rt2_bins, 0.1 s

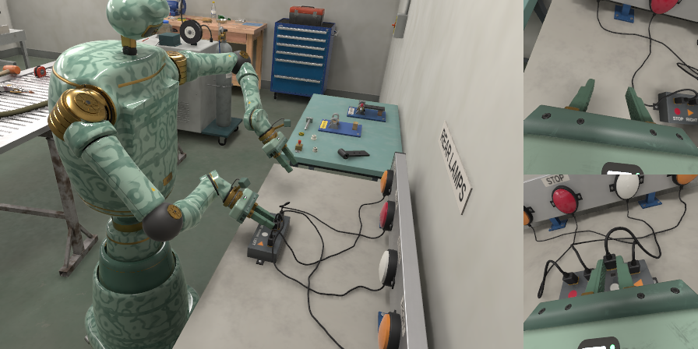R 499 -24 92, 90 -2 -43, -2 -100 2, 20. L 499 283 134, 70 -6 -71, -10 -100 -1, 56. Base. Camera 670 -962 792, -19 85 -49, 97 25 6

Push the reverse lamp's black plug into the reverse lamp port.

0 127 129 123 128 128 128 255 128 128 128 128 128 128 125 128 128 128
